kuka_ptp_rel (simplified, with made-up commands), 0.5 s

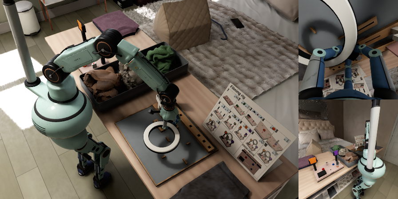R joints 72 47 82 13 49 -91, 193 -560 929, 8 1 -100, 98 18 8, 29, tips 0 -24 146, 19 11 146, -19 11 145. Torso joints 306. Base. Camera -570 -1036 2098, 53 42 -74, 62 -79 -1

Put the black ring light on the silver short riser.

PTP_REL {A1 -7.58, A2 -14.14, A3 14.75, A4 -4.67, A5 2.37, A6 2.24}
GRIP(14.3)
